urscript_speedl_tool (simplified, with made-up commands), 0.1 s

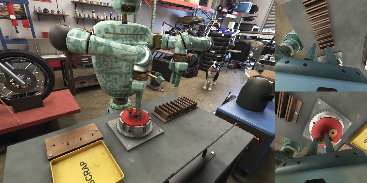R 24 317 538, 1 100 0, -19 0 -98, 24. L 216 263 678, 0 100 1, 10 1 -99, 34. Base. Camera 1304, 3 43 90, 100 -6 0

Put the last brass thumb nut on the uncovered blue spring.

right: speedl(in_tool([0.000, -0.003, 0.026, 0.00, 0.00, 0.00]), a=5)
right: rq_move(255)
left: speedl(in_tool([0.000, 0.000, 0.000, 0.00, 0.00, 0.00]), a=5)
left: rq_move(176)
set_base([0.000, 0.000, 0.00])
